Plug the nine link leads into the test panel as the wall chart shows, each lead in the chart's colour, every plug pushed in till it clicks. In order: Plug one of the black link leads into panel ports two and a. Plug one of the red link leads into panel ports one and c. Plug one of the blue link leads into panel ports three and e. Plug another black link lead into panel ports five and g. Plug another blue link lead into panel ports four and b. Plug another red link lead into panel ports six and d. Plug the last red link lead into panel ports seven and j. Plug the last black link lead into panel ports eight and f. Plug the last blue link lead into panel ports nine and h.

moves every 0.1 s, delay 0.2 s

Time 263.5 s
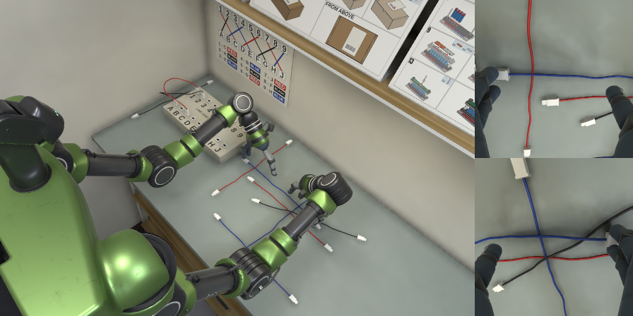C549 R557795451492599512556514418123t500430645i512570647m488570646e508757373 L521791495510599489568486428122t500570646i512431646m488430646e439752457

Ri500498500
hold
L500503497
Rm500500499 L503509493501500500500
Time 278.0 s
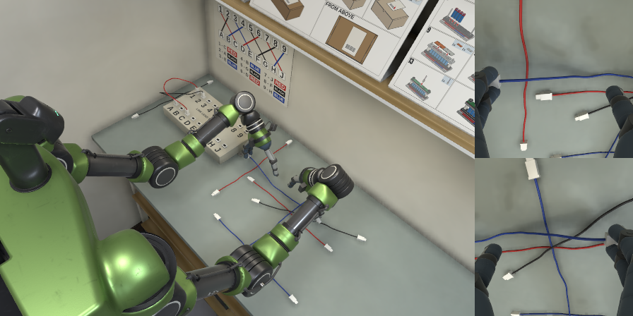C549 R556788452492599512556514418121t500430645i512568647m488568647e509755374 L523788492509599490567486427123t500570646i512430646m488430646e440752456

R502481502504508494500 L500482500505492494500
R499473501507515492500i500501499m500501499 L498474499507485491500m500500501
R495469498509521492500 L493470497507479489500
R489472494511526494500 L487472495505473488500i500500501
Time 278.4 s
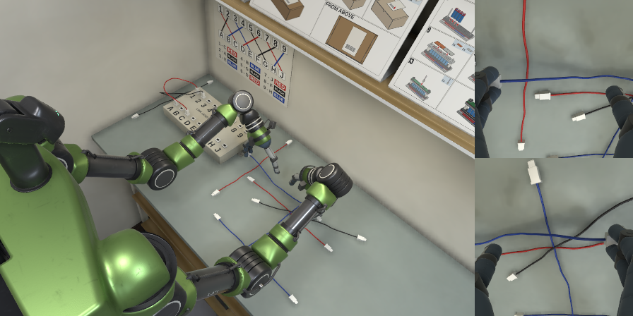C549 R557785453496599514552514416121t500430645i512568647m488568647e508756373 L523785493513599493570486430122t500570646i512431646m488431646e439753456

R485477491511528497500 L481477493501470488500
R482484488512529500500 L476483492497469488500
R480488486512529502500 L472488491495469488500
R478492483513528504500 L468492490493470488500
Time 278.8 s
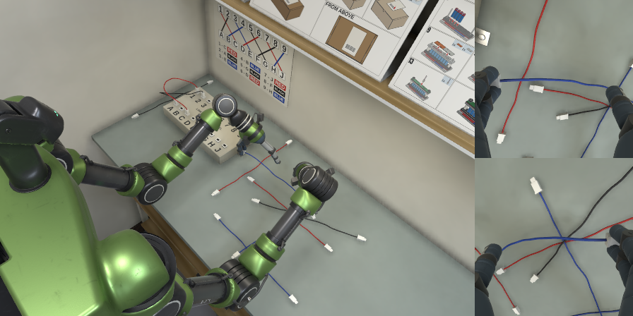C549 R554776451508597525528522406122t500430645i512569646m488569646e500764368 L520776492526596504585479452122t500570646i512431647m488431647e431763449

R475494481513527505500i500500501m500500501 L464494489491470488500
R472496478514525507500 L460495488489471487500
R470496476515523507500 L457495487489472487500
R470494476514519506500 L459494486490476487500i500500499m500500499
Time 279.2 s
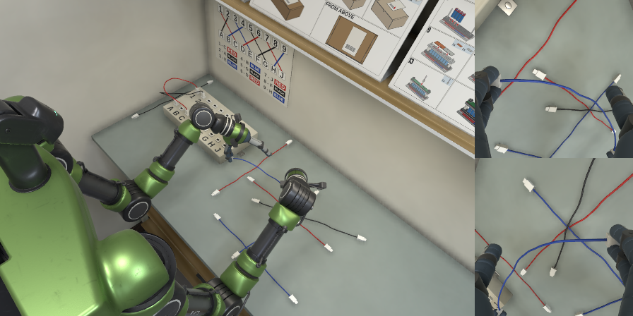C549 R547773446513593535496536407123t500430645i512570646m488570646e490773359 L510774489537593508592464486122t500570646i512431647m488431647e419772440

R473493479512514504500 L464493486493481489500
R481494486508509503500i500499500 L476495490496488493500
Rm500499500 L487497494
L496499498
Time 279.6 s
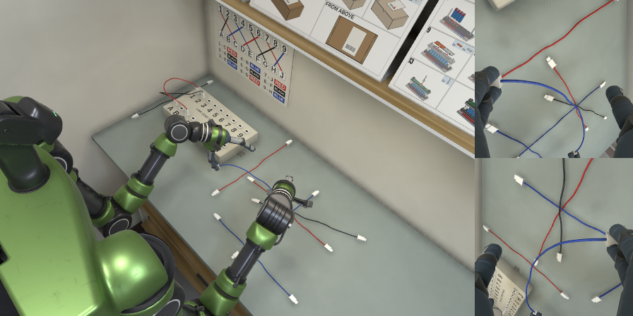C549 R538771439516587546475549416122t500430645i512569647m488569647e477779348 L497771484548587509586451514122t500570646i512431646m488431646e405779429

R499500500500500500500
hold
R499499499
Lm500500501
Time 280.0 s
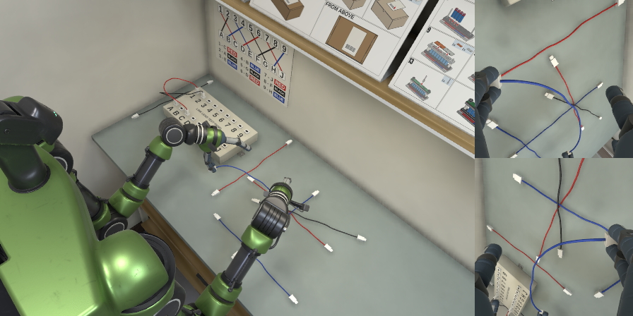C549 R537771438516587547472550418121t500430645i512568647m488568647e475780345 L495771484549587510585450517122t500570646i512431646m488431646e401780426

Rt500508500i500493500m500492500 L499499499t500492500i500501501m500501501
R501500499t500512500i500489500m500489500 L498500499t500488500
Rt500512500i500489500m500489500 L497500499t500489500i500501500m500501500
R499500498t500511499i500490499m500490499 L497500498t500489500m500499500
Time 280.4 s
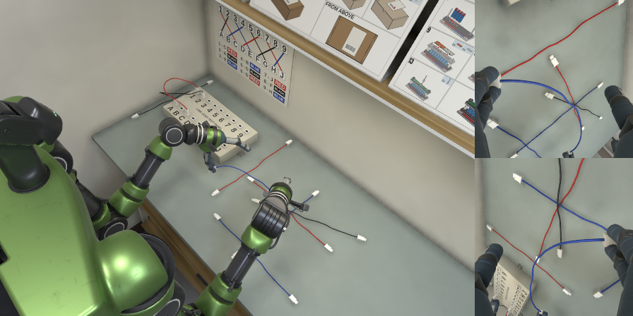C549 R537771438516587547473550418114t500434646i512565647m488565647e475780345 L495771484549587510585450517118t500566646i512431647m488431647e401780426

R497499497t500511500i500490500m500489500 L497500498t500489500i500499500m500499500
Rt500512500i500489500m500489500 L497500497t500489500i500499500
R497500497t500513500i500488500m500488500 L497500497t500489500
R497500497t500512500i500489500m500488500 L497499497t500489500
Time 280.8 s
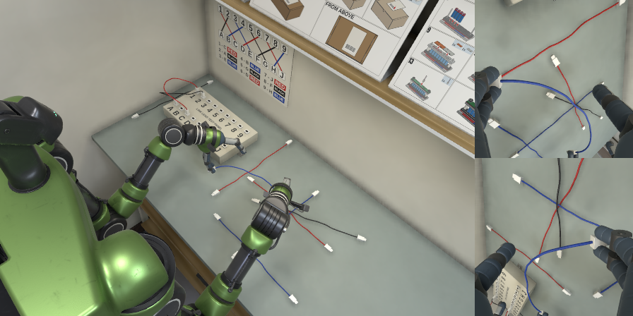C549 R537771438516587547473550418086t500448645i512552647m488552647e474780345 L494772483549587510585450517104t500552646i512431646m488431647e401781425

R497500497t500512500i500489500m500488500 L497500497t500489500
R496500497t500512500i500488500m500488500 L497500497t500489500
R496500497t500511500i500488500m500488500 L497500497t500488500
Rt500505500i500494500m500494500 L497500497t500494499i500507502m500506502
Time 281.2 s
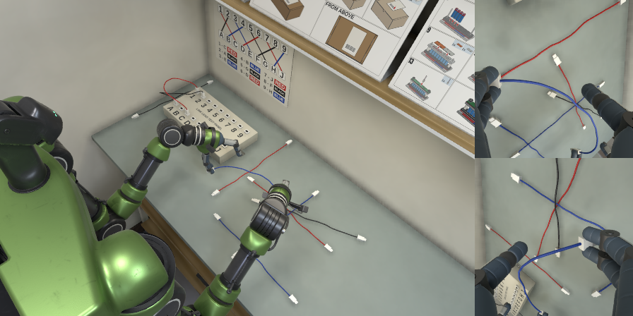C549 R536771437516587547473550418059t500462646i512539647m488538647e474780344 L494772482549587510585450517092t500539646i512431647m488431647e400781425

R497499497t500504500i500494500m500495500 L497500497t500485496i500518504m500517504
R497499497t500503499i500497499m500497499 L497500497t500475490i500529504m500528504
R497500497t500511497i500492498m500492498 L497499497t500474489i500529503m500528503
R497500497t500518494i500486496m500486496 L497499497t500477489i500526498m500525498
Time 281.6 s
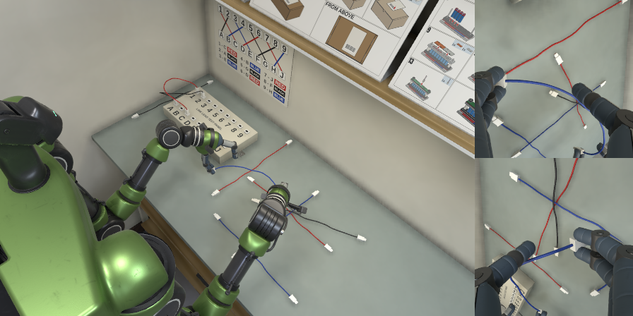C549 R535771436516587547473550418042t500470646i512530647m488530647e473781343 L493772482549587510585450517069t500526644i512440649m488440649e399781424

R497500497t500517495i500487497m500487497 L497499497t500486494i500521495m500520495
R497500497t500493503i500504502m500503502 L497499497t500486496i500527489m500527489
R497500497i500510503m500509503 L497500498t500527512i500505497m500505497
Rt500486504i500513503m500512503 Lt500537514m500499499
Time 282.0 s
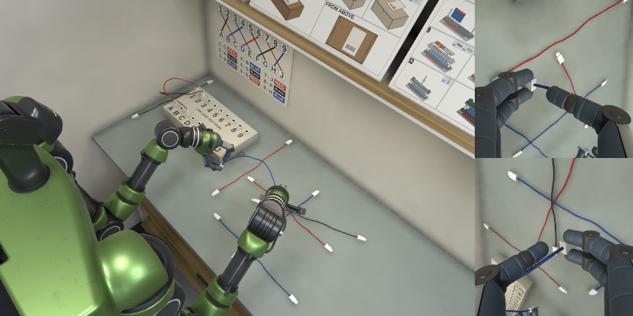C549 R534772436516587547473550418013t500487641i512517644m488518644e472781343 L492772481549587510585450517011t500499633i512471648m488471648e399781423

Ri500508502m500508502 Lt500541512i500493502m500493502
Ri500505501m500505501 L499499499t500516503
Lt500501500i500497501
Lt500494499m500499501
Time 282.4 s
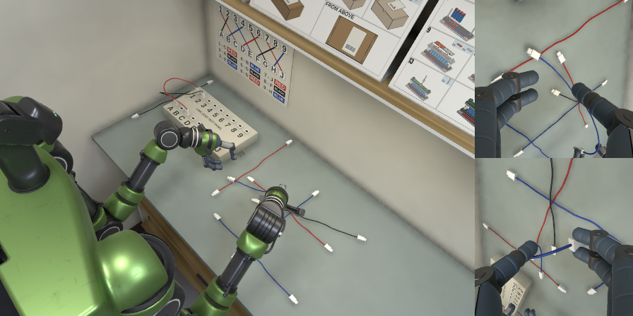C549 R534772435516587547473550418040t500472645i512530648m488530648e472781342 L492772481549587510585450517042t500533646i512474646m488474646e398781423

Ri500499499m500499499
Rm500498499
Ri500498499m500497499
Ri500498499
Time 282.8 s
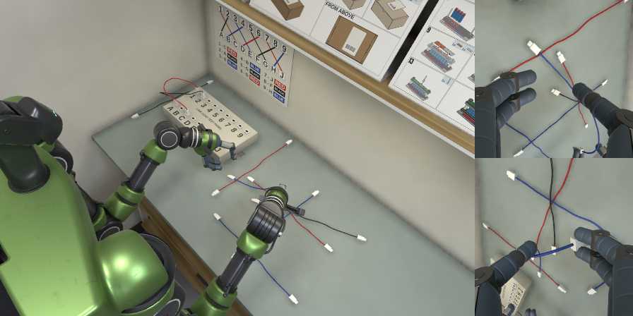C549 R534772435516587547473550418041t500472645i512531647m488531647e472781342 L492772481549587510585450517041t500530646i512472646m488472647e398781423

Ri500498500m500497500
Ri500497500m500497500
hold
Rm500498500
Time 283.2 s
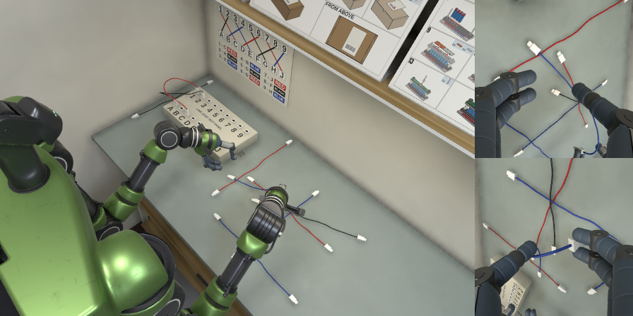C549 R534772435516587547473550418039t500472645i512529647m488528647e472781342 L492772481549587510585450517040t500529646i512472646m488472647e398781423

hold
L501501499500501501500t500505500i500495500m500495500
L509505500501505504500t500513500i500486500m500486500
L518510501502511508500t500521500i500479500m500478500
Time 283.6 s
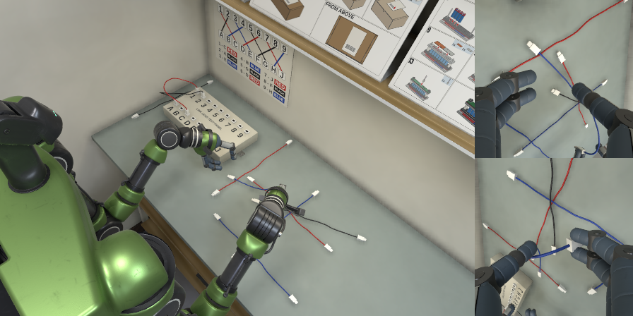C549 R534772435516587547473550418037t500472645i512527647m488527647e472781342 L492772481549587510585450517040t500529646i512472646m488472647e398781423

L529514501504518512500t500526500i500474500m500473500
L534517500505524514500t500527500i500473500m500472500
Rm500500499 L535518498505528515500t500522500i500478500m500478500
L533519496505530516500m500487499
